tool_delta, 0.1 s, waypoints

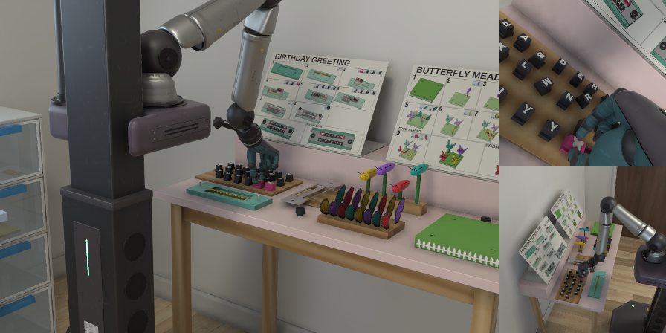R 36 553 1852, 0 100 1, 59 -1 81, 6, tips 15 32 124, 16 62 125, 6 44 75, -10 40 66, -22 39 59. Base. Camera 589, 0 27 96, 100 -2 0

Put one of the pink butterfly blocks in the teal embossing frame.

R500500504500501499494t499504500i500496500m500500500r500500500l500500500 B500500500
